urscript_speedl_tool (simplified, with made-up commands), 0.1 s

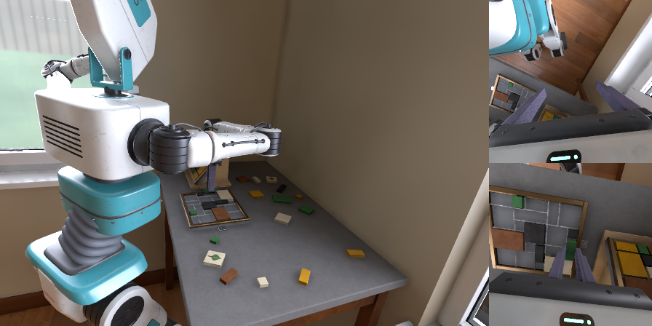R -99 498 1012, 0 100 0, -36 0 93, 23. L -440 276 1013, 0 100 0, -84 0 54, 128. Base. Camera 548, 3 35 94, 100 -9 0

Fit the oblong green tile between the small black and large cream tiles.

right: speedl(in_tool([0.000, 0.000, 0.021, 0.00, 0.00, 0.00]), a=5)
right: rq_move(227)
left: speedl(in_tool([0.000, 0.000, 0.000, 0.00, 0.00, 0.00]), a=5)
left: rq_move(0)
set_base([0.000, 0.000, 0.00])
